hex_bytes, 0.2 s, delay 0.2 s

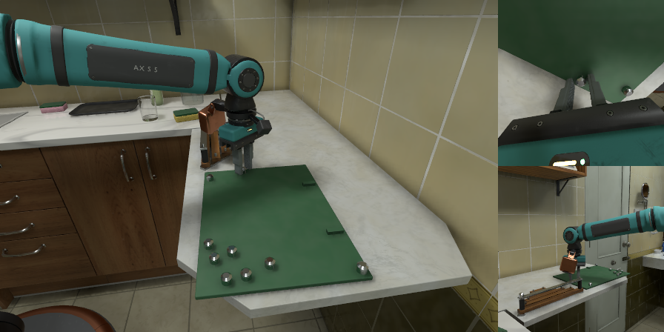R -24 337 598, 0 100 0, -65 0 -76, 26. Camera 1270, -1 49 87, 100 3 0

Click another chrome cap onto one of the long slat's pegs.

7FA8027AA800800800FFF
